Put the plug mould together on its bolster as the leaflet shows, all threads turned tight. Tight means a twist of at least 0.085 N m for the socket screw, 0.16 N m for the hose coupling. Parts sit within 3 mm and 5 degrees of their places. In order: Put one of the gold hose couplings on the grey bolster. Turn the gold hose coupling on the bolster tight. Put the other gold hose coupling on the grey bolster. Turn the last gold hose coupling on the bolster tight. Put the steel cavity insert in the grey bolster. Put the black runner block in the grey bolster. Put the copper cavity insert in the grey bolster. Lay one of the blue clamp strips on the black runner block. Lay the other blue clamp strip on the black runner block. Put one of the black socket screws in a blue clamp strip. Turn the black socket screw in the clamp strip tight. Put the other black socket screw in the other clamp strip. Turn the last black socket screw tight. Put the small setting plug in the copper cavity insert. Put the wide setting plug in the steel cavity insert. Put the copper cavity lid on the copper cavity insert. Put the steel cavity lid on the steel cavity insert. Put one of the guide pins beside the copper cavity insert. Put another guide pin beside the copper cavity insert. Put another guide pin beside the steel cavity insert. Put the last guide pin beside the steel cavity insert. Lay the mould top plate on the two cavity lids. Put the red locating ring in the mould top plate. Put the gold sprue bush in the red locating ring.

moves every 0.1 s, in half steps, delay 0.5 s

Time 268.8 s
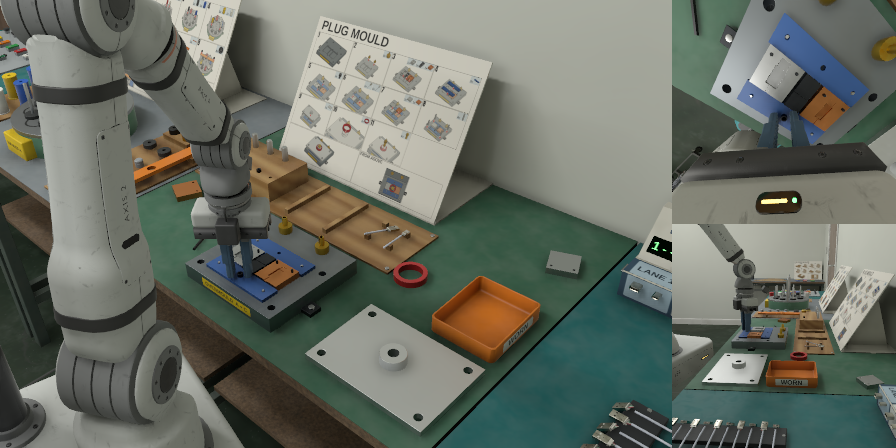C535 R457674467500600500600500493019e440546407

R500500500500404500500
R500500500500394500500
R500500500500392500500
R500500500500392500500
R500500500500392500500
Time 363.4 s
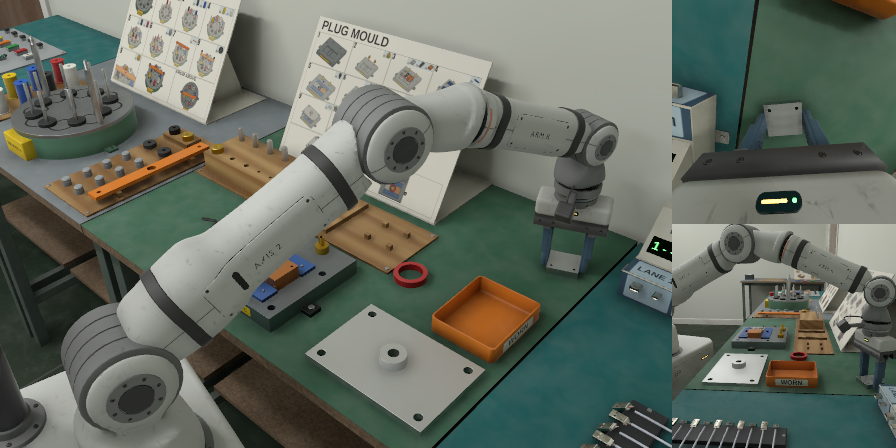C535 R589682478500600500408500539050e512596433

R375480507499428502500
R374490506499424502500
R374494506500422503500
R374496506500420503500
R374496506500418500500
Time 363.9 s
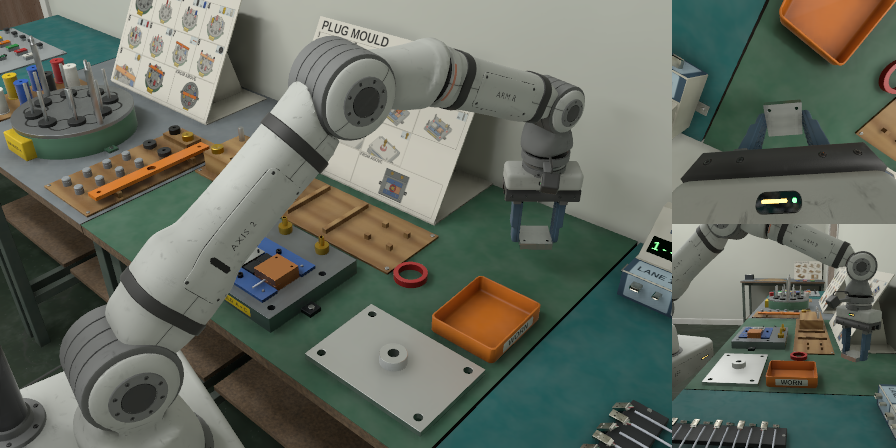C535 R572668478501600501400501503050e499578430

R374498506500418500500
R375496504499416502500
R377498505499416502500
R375498507499418502500
R373498507502420501500
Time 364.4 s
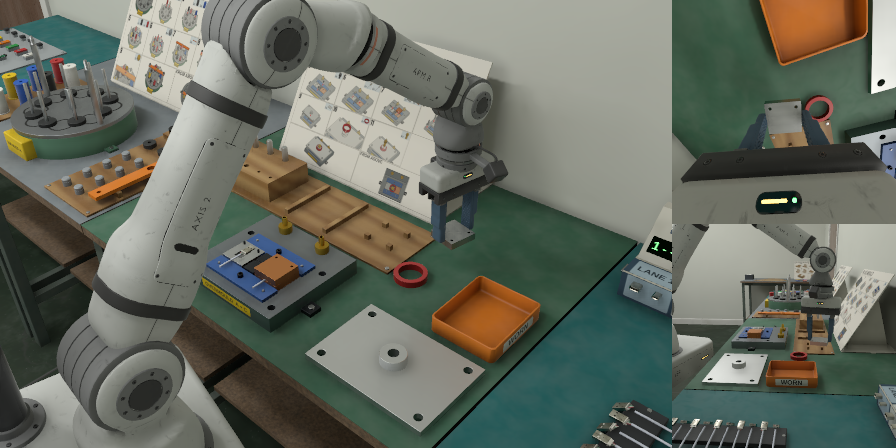C535 R539665479500600501421500439050e478562426

R375498507502422501500
R375498507499426502500
R375498507499430502500
R377498508499434502500
R384500506502440501500
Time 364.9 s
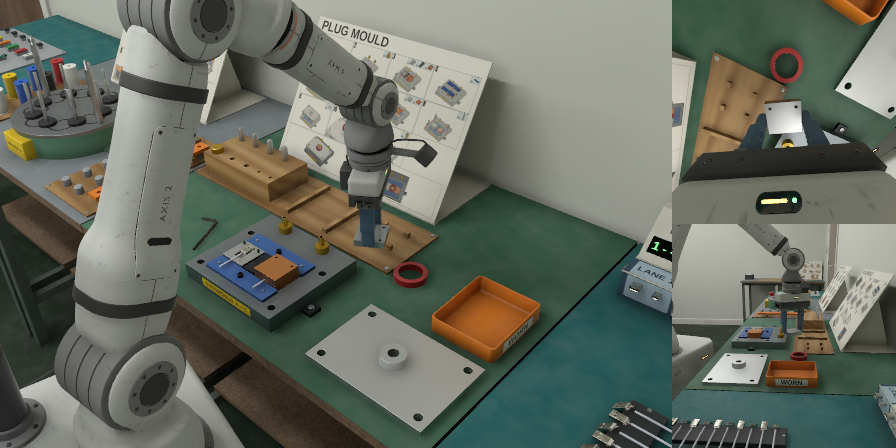C535 R507665480501600500484500401050e460553421

R401506506502452501500
R422514505499466502500
R455520506499480502500
R480522502500490500500
R496514502502496501500
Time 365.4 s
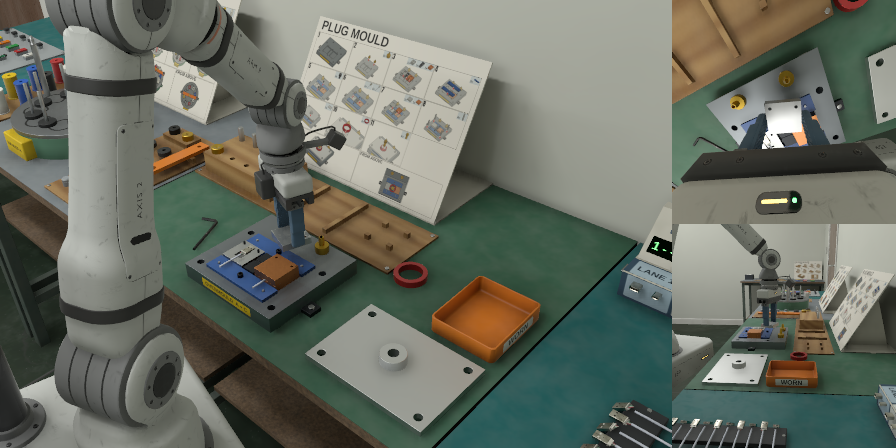C535 R474665481501600500548500412050e446548415

R499504502
hold
hold
R500500500
R500502500
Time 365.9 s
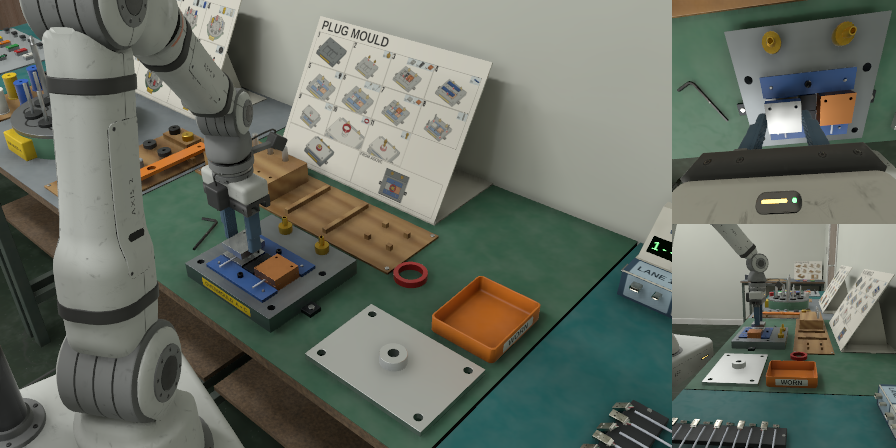C535 R457669482500600500571500429050e441548415

R500502500501500498500
hold
hold
R500502500
R500506500
hold
